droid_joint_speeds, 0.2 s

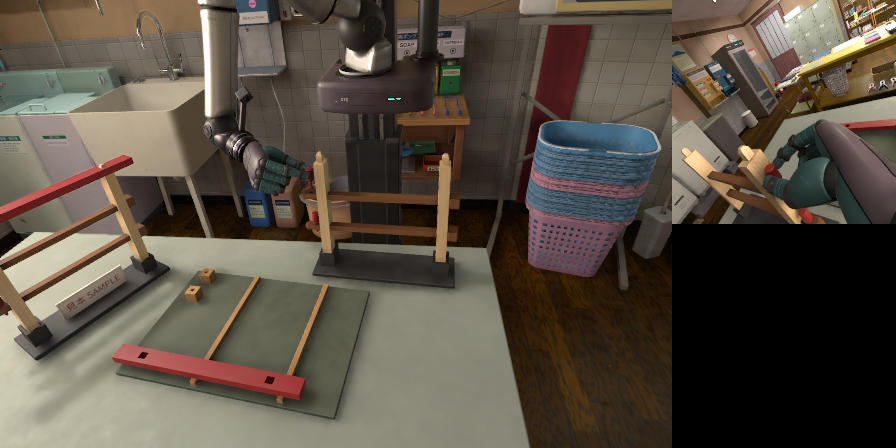R joints 50 58 5 108 -108 -75 87, 425 -67 227, -6 92 -38, 99 10 9, 0, tips 24 34 125, 23 60 126, 5 36 72, -10 40 67, -21 39 59. Torso joints 823. Base. Camera 1118 176 590, -81 -22 -55, -21 97 -8

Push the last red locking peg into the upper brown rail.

[-0.01, 0.07, 0.00, -0.03, 0.01, 0.01, -0.03, 1.00, 0.000, 0.000, 0.000, 0.000, 0.000, 0.000, 0.000, 0.000, 0.000, 0.000, 0.000, 0.000, 0.000, 0.000, 0.000, 0.000, 0.000, 0.000, 0.00]
